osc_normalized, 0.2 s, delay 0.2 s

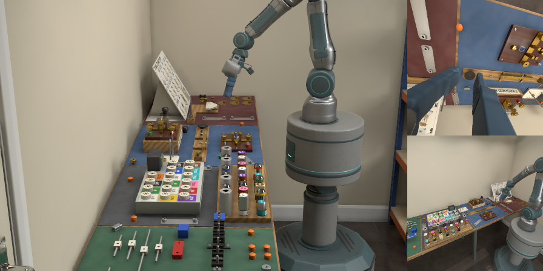R 435 -88 925, 31 11 -94, 25 95 19, 29. Base. Camera 842 2542 1626, -11 -94 -32, -99 12 -1

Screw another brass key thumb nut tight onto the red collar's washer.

[0.040, -0.342, 0.022, -0.026, -0.063, -0.008, 0.35, 0.000, 0.000, 0.000]
